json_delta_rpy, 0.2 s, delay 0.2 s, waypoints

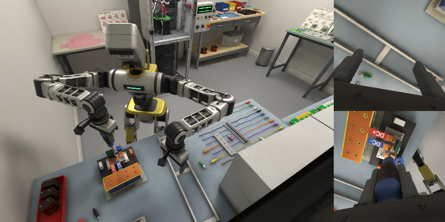R 415 -31 236, 0 0 -100, -32 -95 0, 29. L 450 260 168, 0 0 -100, -62 -79 0, 86. Base. Camera 795 281 807, -72 -10 -69, -15 99 0

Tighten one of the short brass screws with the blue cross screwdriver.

{"right": {"position": {"x": -0.3, "y": -0.5, "z": -4.7}, "rotation": {"roll": -0.2, "pitch": -0.1, "yaw": 37.3}, "grip": 0.00}, "left": {"position": {"x": 0.0, "y": 0.1, "z": 0.3}, "rotation": {"roll": 0.2, "pitch": 0.2, "yaw": -0.3}}, "base": {"forward": 0.3, "left": 0.2, "turn_left": 0.0}}
